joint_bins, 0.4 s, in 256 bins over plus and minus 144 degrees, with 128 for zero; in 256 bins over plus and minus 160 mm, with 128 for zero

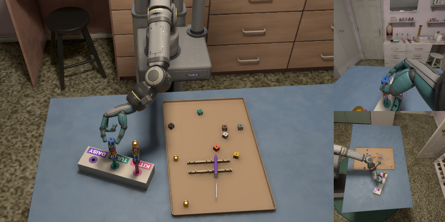R joints 5 33 -1 86 112 -48 -21, 624 -185 1001, 68 -20 -70, -28 -96 0, 13, tips 13 21 104, 13 57 105, 6 37 59. Torso joints 515. Base. Camera 1356 -87 1852, -70 6 -71, 8 100 0

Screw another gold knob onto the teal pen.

126 125 128 132 127 127 131 43 128 128 128 128 128 128 127 128 129 128 128 128 128
